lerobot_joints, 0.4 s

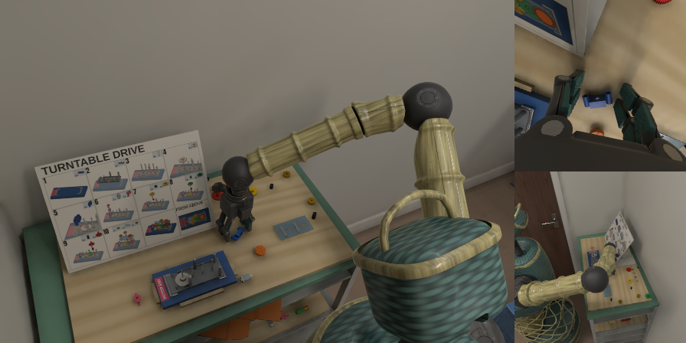R joints 122 19 58 112 -66 -62 65, 623 57 39, -1 0 -100, 22 -98 0, 62. Torso joints 484. Camera -80 359 1059, 63 -32 -71, -37 -92 8
{"j1.pos": 122.0, "j2.pos": 18.7, "j3.pos": 58.2, "j4.pos": 111.7, "j5.pos": -65.7, "j6.pos": -62.4, "j7.pos": 65.4, "grip.pos": 56, "t1.pos": 483.8}

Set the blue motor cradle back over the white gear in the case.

{"j1.pos": 125.9, "j2.pos": 23.4, "j3.pos": 58.4, "j4.pos": 119.8, "j5.pos": -77.1, "j6.pos": -53.5, "j7.pos": 68.1, "grip.pos": 56, "t1.pos": 481.9}
